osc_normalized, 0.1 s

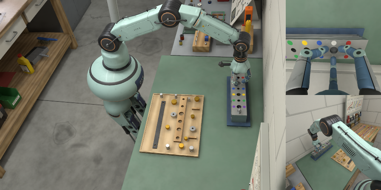R 647 -53 88, 0 0 -100, 45 89 0, 29, tips 0 -23 147, 20 11 147, -20 11 146. Base. Camera 614 -1221 1270, -27 63 -72, 96 23 -16

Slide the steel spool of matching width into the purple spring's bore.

[-0.038, -0.082, 0.019, 0.000, 0.000, 0.000, 0.58, 0.000, 0.000, 0.000, 0.000, 0.000, 0.000, 0.000, 0.000, 0.000, 0.000, 0.000, 0.000]
